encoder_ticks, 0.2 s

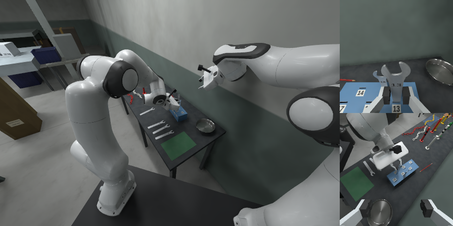R joints 26 13 -1 99 49 55 84, 644 10 365, 3 69 -72, 99 6 11, 80. L joints 10 16 2 126 124 43 32, 663 166 177, 61 -71 -34, -76 -65 0, 19. Camera -84 22 741, 71 20 -68, 27 -96 0
2347,2198,2031,3177,2601,2675,3006,80,2163,2236,2070,3482,3458,2538,2414,19

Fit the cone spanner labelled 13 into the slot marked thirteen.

2347,2198,2031,3177,2601,2675,3006,80,2162,2241,2070,3482,3462,2541,2408,0
